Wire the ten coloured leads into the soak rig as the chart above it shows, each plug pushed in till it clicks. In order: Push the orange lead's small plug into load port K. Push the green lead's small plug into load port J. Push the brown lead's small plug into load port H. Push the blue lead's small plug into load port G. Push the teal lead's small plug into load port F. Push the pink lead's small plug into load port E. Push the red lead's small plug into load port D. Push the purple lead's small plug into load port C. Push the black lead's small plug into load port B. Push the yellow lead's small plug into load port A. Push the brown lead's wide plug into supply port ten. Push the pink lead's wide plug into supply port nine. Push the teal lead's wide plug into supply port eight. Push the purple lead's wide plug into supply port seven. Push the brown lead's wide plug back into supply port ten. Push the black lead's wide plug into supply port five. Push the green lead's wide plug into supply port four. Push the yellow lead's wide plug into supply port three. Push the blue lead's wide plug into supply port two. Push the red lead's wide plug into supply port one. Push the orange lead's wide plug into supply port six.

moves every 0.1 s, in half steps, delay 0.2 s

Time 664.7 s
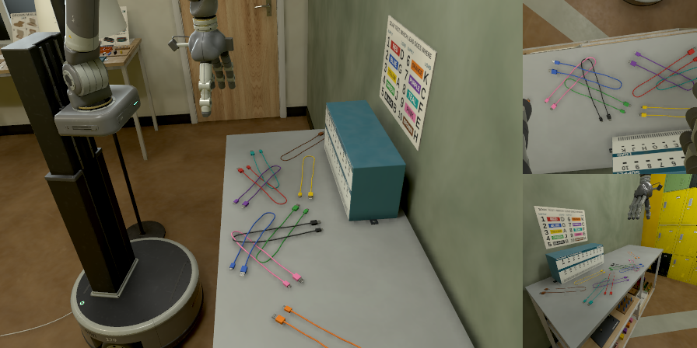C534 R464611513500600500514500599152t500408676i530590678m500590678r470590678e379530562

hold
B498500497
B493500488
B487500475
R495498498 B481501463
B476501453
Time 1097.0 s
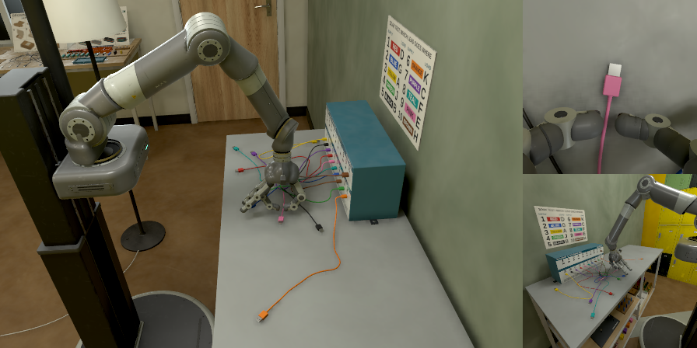C534 R507719519495597474400496504009t500482658i530625657m500515659r470625657e465571503

R499516496i500505496m500503502
R500510498i500504496
R500504498i500502498
Rt500499501
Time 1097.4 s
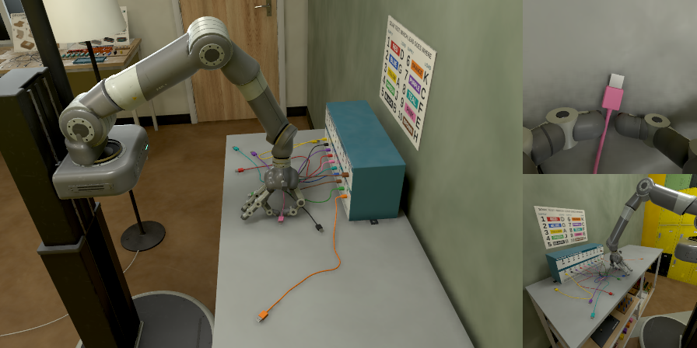C534 R507723517496597474400495499008t500483658i530623659m500515660r470624657e467573502

hold
Rt500503501m500496500
Rt500504501m500495500
Rm500495500
Rt500504501m500495500
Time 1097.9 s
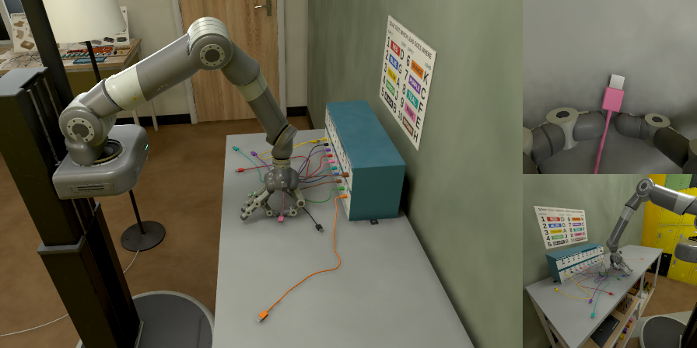C534 R507723517496597474400496499007t500484657i530625657m500514660r470624657e467573502

Rm500495500
Rt500503501m500495500
Rt500502498i500499501m500495497r500500501
Rt500508495i500494505m500486491r500495504
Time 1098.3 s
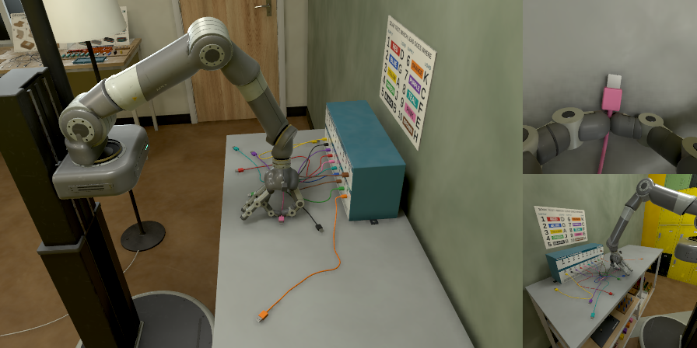C534 R507723517496597474400496499000t500488658i530625657m500509661r470624657e467573502

Rt500513491i500493506m500478484r500493506
Rt500515491i500492506m500475483r500492506
Ri500492506r500492506
R500498500i500492506
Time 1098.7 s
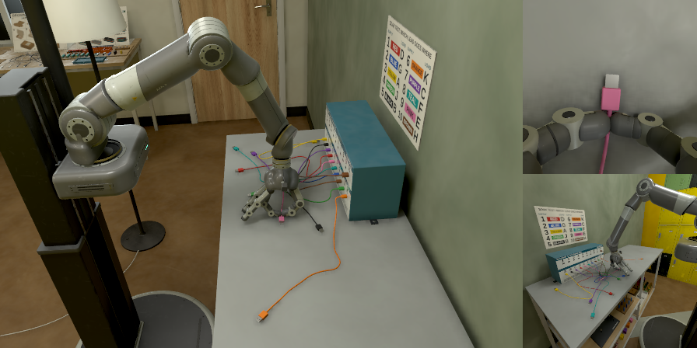C534 R507723517496597474400496499000t500488658i530620661m500509661r470621660e467573502

R500490500t500515490i500492505r500492506
R500480500t500516490i500492505m500475482r500492506
R500476500t500515490i500492505m500477483r500492505
Rt500511493i500492505m500481488r500492505
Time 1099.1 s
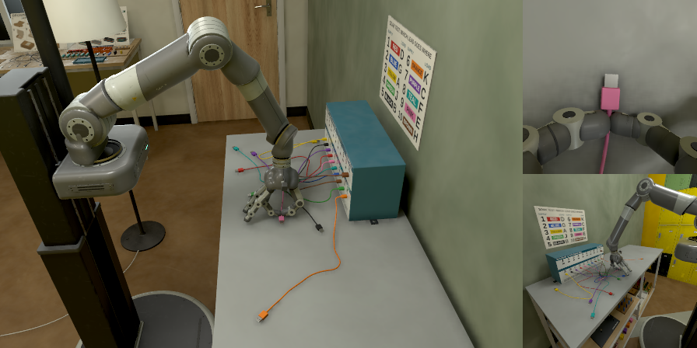C534 R507722517495597475400495499000t500488658i530611668m500508661r470616664e466573502

R500496500t500508495i500492505m500486491r500492505
Ri500493503r500492505
Ri500496502r500492504
Rr500491504
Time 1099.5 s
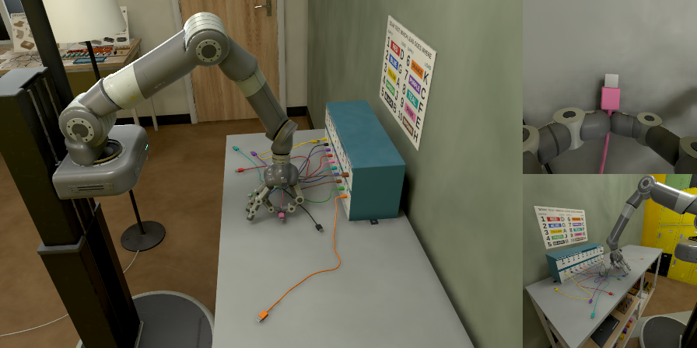C534 R507719517496597474400495499000t500489659i530601674m500508662r470606670e465570502

R500500500500498500500i500497501r500493503
R502488500498496500500i500498500
R502464500498492500500
R503444503496486499500
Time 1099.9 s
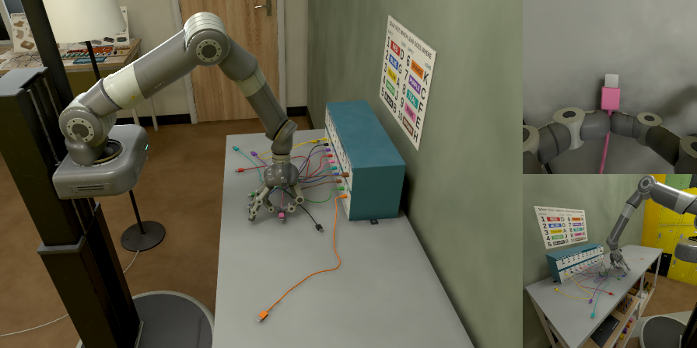C534 R507719517496597474400495499000t500489659i530596676m500508662r470596675e465570502

R507434505492478500500
R510438510490470500500m500485491
R515448511489468498500t500510494m500483489
R517458511489466498500t500512492m500481487
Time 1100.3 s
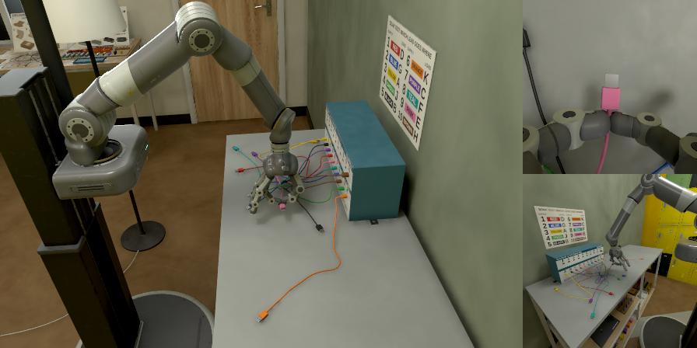C534 R508708517499596471401495487000t500489659i530595676m500508662r470594676e460563502

R517466511489466498500t500513491m500479485
R517472513489466496500t500515490m500476483
R517472513489468494500t500516489m500474481
R517472511490468494500e487484505
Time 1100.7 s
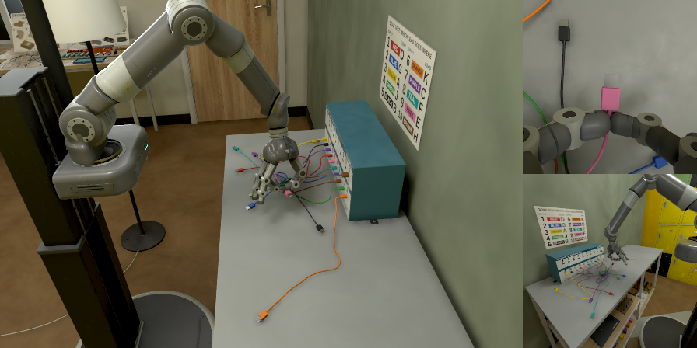C534 R512698520509593464408495462000t500489659i530595676m500508662r470594676e456557505

R516472509490466494500
R516474507490466494500
R514474509492466493500
R513474512492466491500
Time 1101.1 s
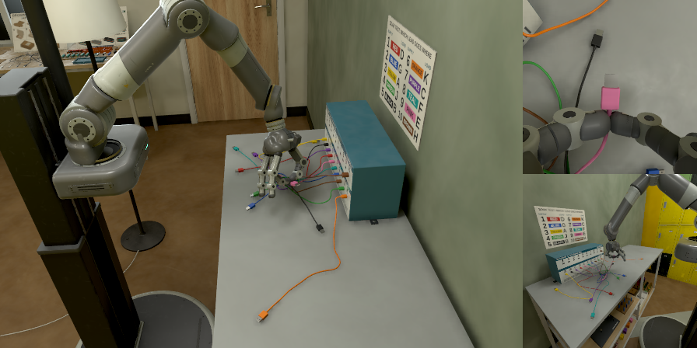C534 R516692522523589461420494440000t500489659i530595676m500508662r470594676e453554507

R514474509492466491500
R516472507492466491500
R516472507494466491500
R516470509496466491500
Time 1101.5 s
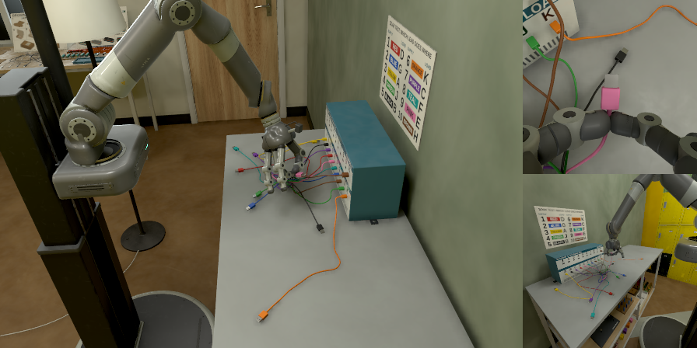C534 R519686524538585464438494421000t500489659i530595676m500508662r470594676e449549507

R518468508496466491500
R523470509496466489500
R526474509496466489500
R536488507498468490500e501500477
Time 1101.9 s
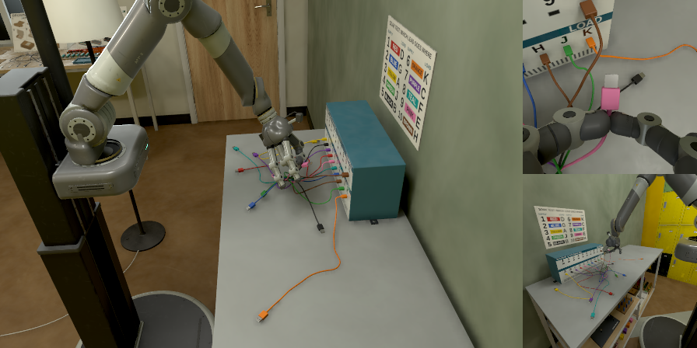C534 R524679526552581472461494408000t500489659i530595676m500508662r470594676e444544506

R550508506498472492500e523520475
R560528503498478492500
R558538502501486494500
R547538502501492496500
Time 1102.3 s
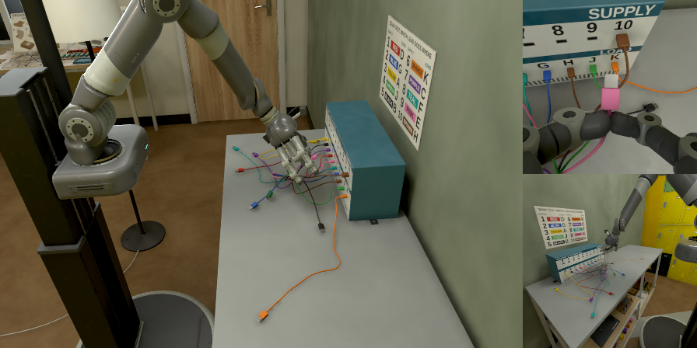C534 R532677529563576484484493402000t500489659i530595676m500508662r470594676e444545502

R539532500502494498500
R526522498
R510510500
Rt500515490i500499501m500476483
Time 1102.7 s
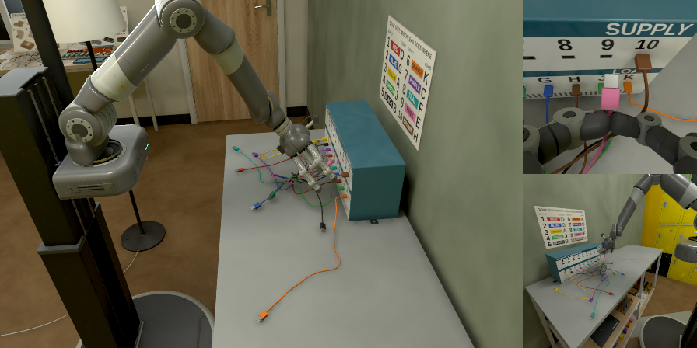C534 R543684529566574489492493401000t500489659i530595676m500508662r470594676e453553500

Rt500512492i500497502m500481487r500498501
Rt500508495i500496502m500486491r500497502
R502502498i500498501m500488492r500498501
R506504499t500506496m500490494
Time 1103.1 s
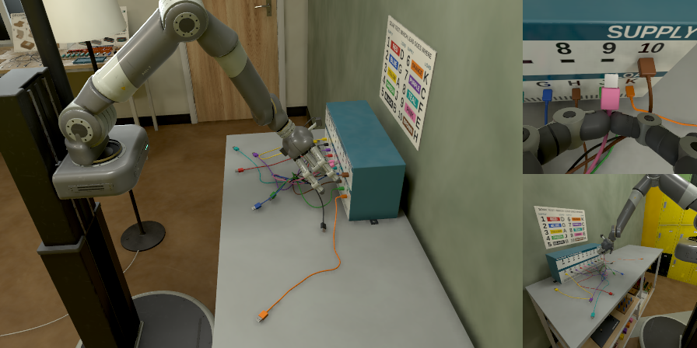C534 R544686529567574490492493401000t500489659i530594676m500508662r470594676e454554500

R512508497t500505497i500501499m500492495r500501499
R514510497t500504498i500503498m500493496r500504498
R516510497500500502500i500507497m500494496r500507497
R516508497t500503498i500510495r500510496
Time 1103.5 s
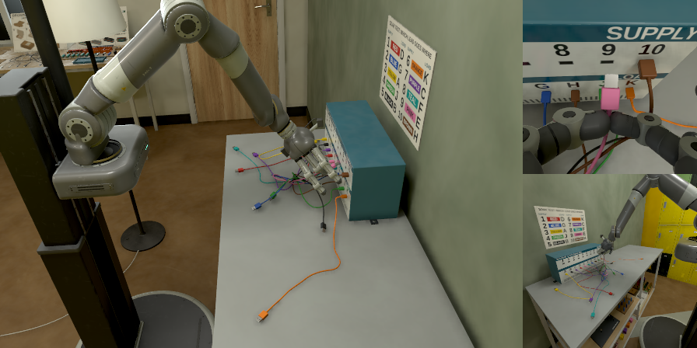C534 R546687529567574490492493401000t500488659i530592677m500508662r470592677e455556500

R514508497i500511495m500495497r500511495
R510508498i500509495r500509495
R506506499i500507496r500506496
R504502499500500500500
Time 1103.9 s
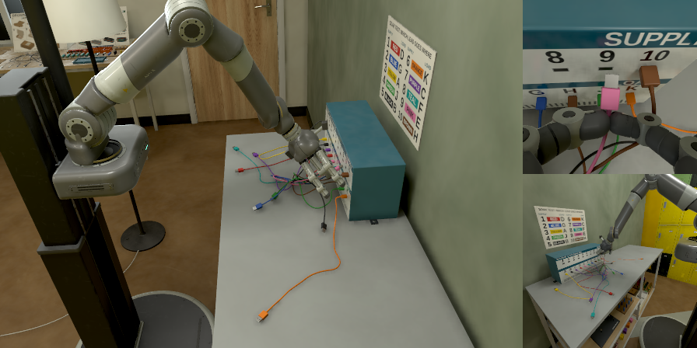C534 R549689529566575490492493401000t500488659i530602673m500508661r470603673e457558500

Ri500503498r500503498
hold
hold
hold
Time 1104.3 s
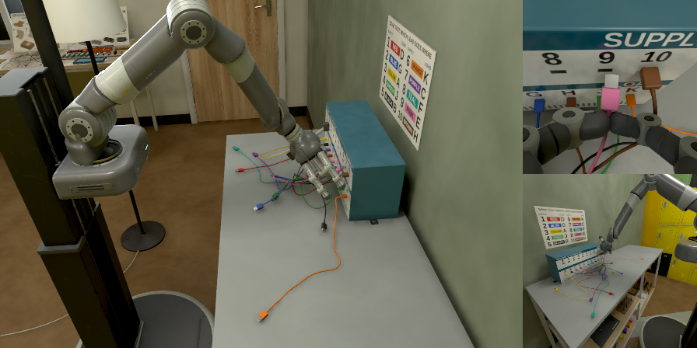C534 R550690528566575489492493401000t500488659i530609669m500508661r470608669e457559500

R505500503
R510502506
R508506507
R505508505
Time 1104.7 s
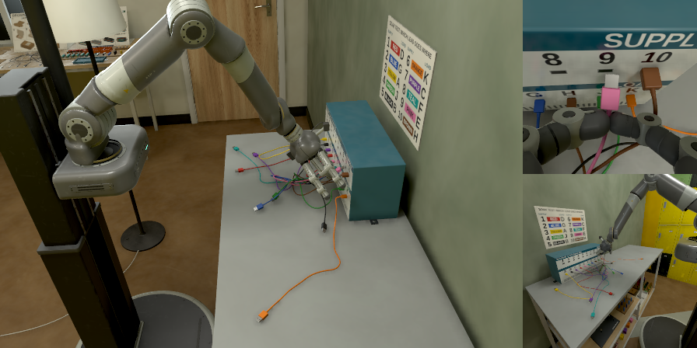C534 R550690529566575489492493401000t500488659i530610668m500508661r470609668e457559500

R505508503
R505508503
R504504501
R504498499
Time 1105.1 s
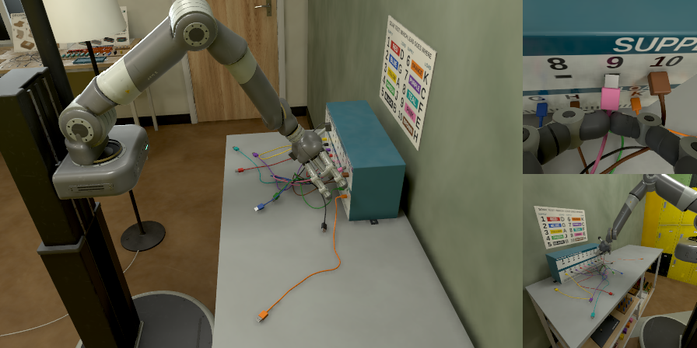C534 R551691530566575489492493401000t500488659i530610668m500508661r470609668e459560501

R506494499
R506494499
R503494497500498492500
R501492496501496484500
